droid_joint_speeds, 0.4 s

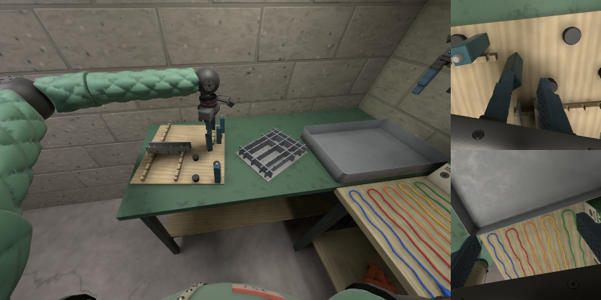R joints -3 108 10 96 109 -93 9, 624 -714 350, 0 0 -100, 0 -100 0, 110. L joints 94 35 -92 112 92 -89 -34, 691 39 157, 0 0 -100, -93 36 0, 28. Torso joints 597. Base. Head -2 43. Camera 144 -7 561, 72 -2 -69, -3 -100 0

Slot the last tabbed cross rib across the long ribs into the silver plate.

[0.00, 0.00, 0.00, -0.01, 0.00, 0.00, -0.01, 0.00, 0.01, 0.41, -0.01, 0.13, 0.01, 0.00, 0.13, 0.75, -0.003, 0.000, 0.000, 0.000, 0.00, 0.00]
